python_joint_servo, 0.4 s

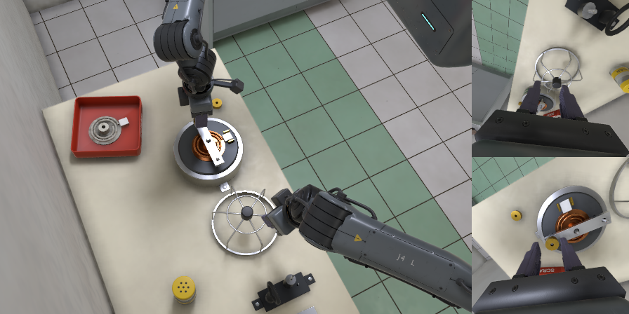R joints 57 31 -84 89 -77 -28 157, 431 -150 121, 0 0 -100, 23 97 0, 40. L joints 52 54 -81 114 -56 -21 62, 382 168 168, 9 -33 -94, 96 28 0, 39. Torso joints 771. Base. Camera 642 432 1219, -20 -37 -91, -91 41 4
right.servo_j([0.991, 0.542, -1.472, 1.558, -1.336, -0.490, 2.733])
right.gripper.move(0.040)
left.servo_j([0.902, 0.950, -1.422, 1.983, -0.984, -0.360, 1.076])
left.gripper.move(0.039)
torso.move(0.771)
base.move(0.000, 0.000, 0.000)

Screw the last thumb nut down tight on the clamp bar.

right.servo_j([1.072, 0.653, -1.620, 1.721, -1.266, -0.441, 2.076])
